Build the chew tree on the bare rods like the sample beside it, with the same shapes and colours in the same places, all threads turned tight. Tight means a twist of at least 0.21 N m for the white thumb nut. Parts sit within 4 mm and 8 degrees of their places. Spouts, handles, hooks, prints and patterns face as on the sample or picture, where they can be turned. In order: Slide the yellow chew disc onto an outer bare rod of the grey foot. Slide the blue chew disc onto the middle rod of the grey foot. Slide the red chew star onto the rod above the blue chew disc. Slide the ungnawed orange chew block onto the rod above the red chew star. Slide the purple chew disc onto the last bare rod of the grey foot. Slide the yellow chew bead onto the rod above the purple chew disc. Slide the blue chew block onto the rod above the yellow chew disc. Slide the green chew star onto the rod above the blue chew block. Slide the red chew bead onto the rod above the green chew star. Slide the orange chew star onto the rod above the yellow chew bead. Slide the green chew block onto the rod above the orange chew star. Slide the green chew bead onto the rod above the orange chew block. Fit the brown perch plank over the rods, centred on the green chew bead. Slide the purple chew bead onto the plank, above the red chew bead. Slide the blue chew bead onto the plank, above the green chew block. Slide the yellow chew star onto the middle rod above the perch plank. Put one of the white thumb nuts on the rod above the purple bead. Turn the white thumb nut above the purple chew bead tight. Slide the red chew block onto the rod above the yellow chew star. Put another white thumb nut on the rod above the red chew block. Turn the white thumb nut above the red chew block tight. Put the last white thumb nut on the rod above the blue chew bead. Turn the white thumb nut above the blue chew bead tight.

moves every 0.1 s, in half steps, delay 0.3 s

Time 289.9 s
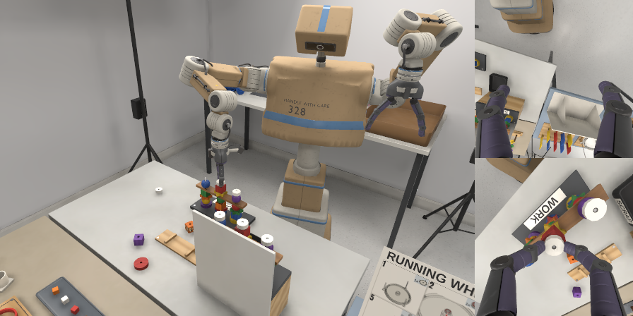C530 R486666504500600500497500400022t500481645i500519646e462576547 L617597472499600497596500472126t500575646i500426647e655533516

R502498502498530500500
hold
hold
R502496502500492500500t500511496i500483494
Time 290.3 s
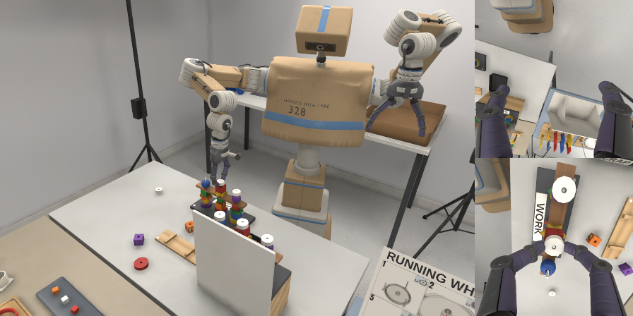C530 R486666504500600500449499414022t500481645i500519646e461578548 L617597472499600497596500472126t500575646i500426647e654534516

R502496502500478500500t500504499i500494498
R502498502500444500500t500499500i500501500
R502498502500408500500t500497500i500503500
R502498502500392500500t500497500e511484495
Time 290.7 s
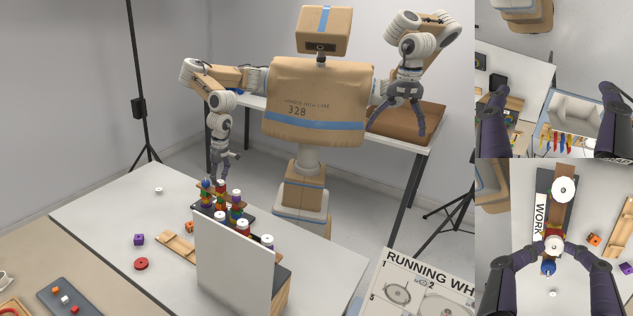C530 R486665504500600500454500411023t500480645i500519646e461578548 L617597472499600497596500472126t500575646i500426647e654534516

R502498502500388502500
R502496502500386502500
R502496502500388500500i500501500
R502496502500386500500t500499500e511486495
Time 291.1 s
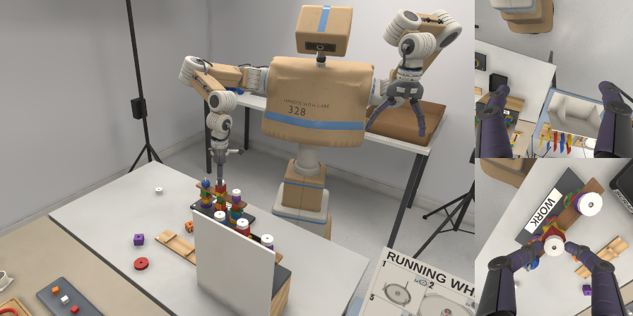C530 R486666504500600500512500401029t500477646i500523647e462576548 L617597472499600498596500472126t500575646i500426647e654534516

R502498502500386500500i500502500
R502498502500386500500i500501500
R502498502500386500500e505500494
R502496502500388502500
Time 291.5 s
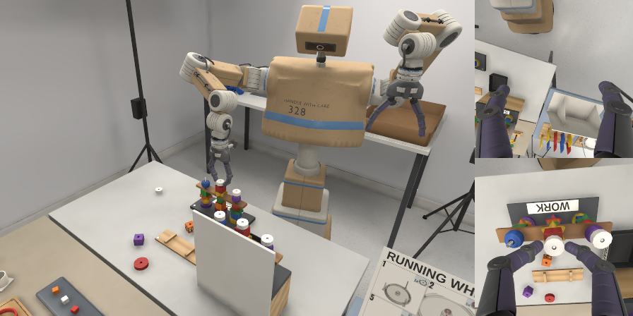C530 R486665504500600500579500439031t500476646i500523647e463573548 L617597472499600497596500472126t500575646i500426647e654534516

R502496502500388502500t500499500
R502496502500386500500e502504496
R502498502500386500500
R502498504500388500500e502504496
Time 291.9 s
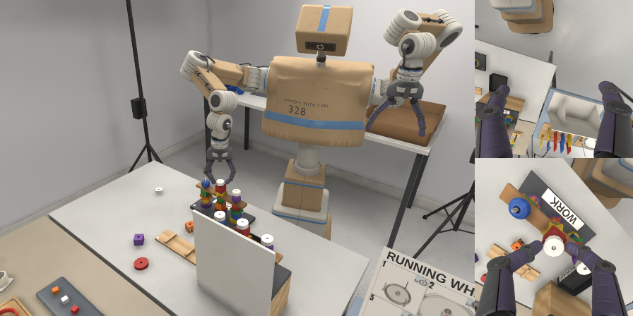C530 R487666504500600500597500524032t500476646i500524647e464571547 L617597472499600498596500472126t500575646i500426647e654534515

R502496502500386502500
R502496502500386502500
R502498502500388500500e502502496
R502498502500386500500e498508498
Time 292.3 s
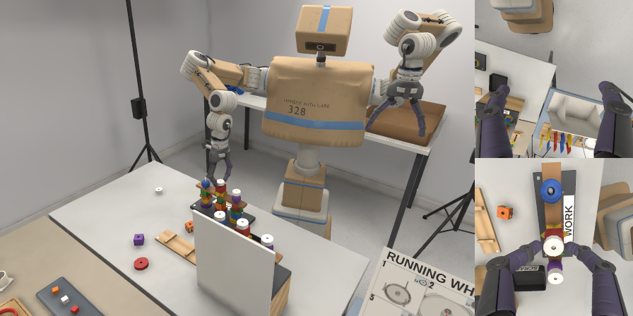C530 R487666504500600500558500581033t500475646i500524647e464571547 L617597472499600497596500472126t500575646i500426647e654534516

R500498502500388500500
R500498502500386500500e500506496
R502496502500386500500
R502496502500388500500
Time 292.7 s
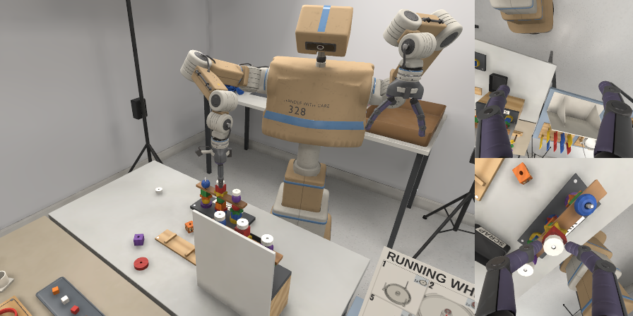C530 R487666504500600500474500596033t500475646i500524647e464571547 L617597472499600497596500472126t500575646i500426647e654534516

R502496502500388502500e500506496
R502498502500386500500
R502498502500386500500
R500496502500388500500e502502498
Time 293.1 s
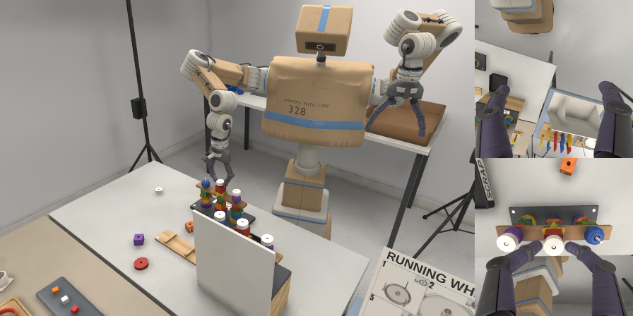C530 R487665504500600500418500557033t500475646i500524647e464571547 L617597472499600497596500472126t500575646i500426647e654534516

R502496502500392500500
R502498502500412500500
R502496502500436500500
R502498502500450500500
